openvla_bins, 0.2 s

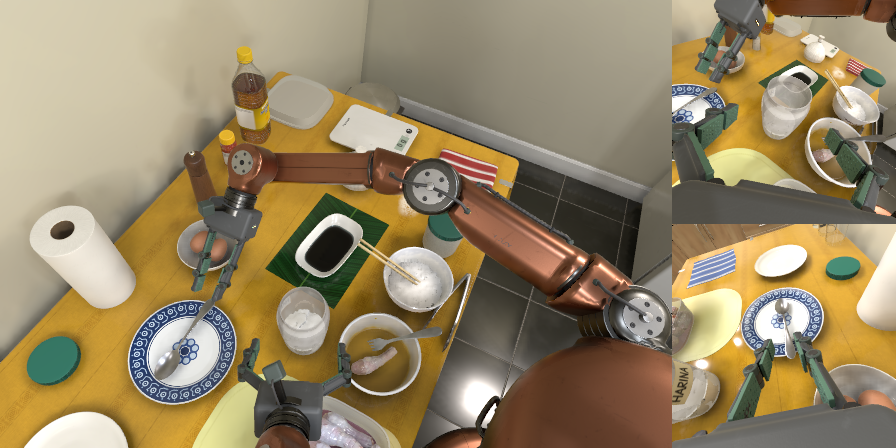R -261 127 913, -36 92 15, -90 -39 21, 36. L -66 216 787, 1 -35 94, 100 5 1, 138. Camera 928, 4 -56 -83

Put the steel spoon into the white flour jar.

127 129 129 127 128 130 67 128 128 128 128 128 128 255
